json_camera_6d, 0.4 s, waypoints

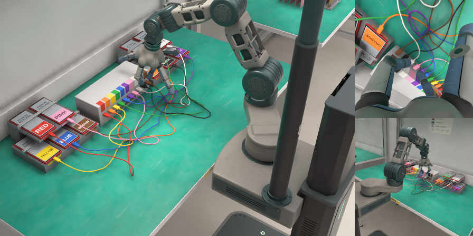R -122 -153 1869, -19 67 72, -57 52 -64, 26, tips 0 -22 158, 124 0 138, 0 22 158, -124 0 138. Base. Camera 1201, 0 -77 -64
{"arm": {"position": [-0.122, -0.153, 1.869], "rotation": [0.798, 0.532, -0.284, -0.572, 0.519, -0.635], "gripper": 0.026, "thumb": [0.000, -0.022, 0.158], "index": [0.124, 0.000, 0.138], "middle": [0.000, 0.022, 0.158], "ring": [-0.124, 0.000, 0.138]}, "base": [0.000, 0.000, 0.000]}

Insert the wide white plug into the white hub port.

{"arm": {"position": [-0.119, -0.152, 1.867], "rotation": [0.806, 0.497, -0.321, -0.575, 0.528, -0.625], "gripper": 0.026, "thumb": [0.000, -0.023, 0.158], "index": [0.124, 0.000, 0.138], "middle": [0.000, 0.022, 0.158], "ring": [-0.124, 0.000, 0.138]}, "base": [0.000, 0.000, 0.000]}
